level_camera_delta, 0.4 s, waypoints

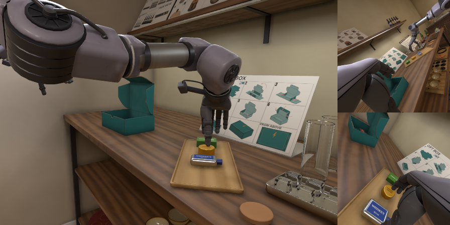R 113 170 589, 1 100 7, 15 -7 99, 76, tips 15 1 124, 25 92 125, 5 92 125, -15 92 122, -37 92 108. L -474 58 900, 44 90 -4, -90 44 8, 96, tips 15 12 123, 26 -106 124, 5 -107 126, -16 -106 122, -40 -103 103. Base. Camera 266, 0 18 98, 100 -1 0

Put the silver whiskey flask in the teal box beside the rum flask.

R499563499500500500474t500514500i499486500m500486500r501486500l503487501 L500500500t500500500i500500500m500500500r500499500l500500500 B500500500
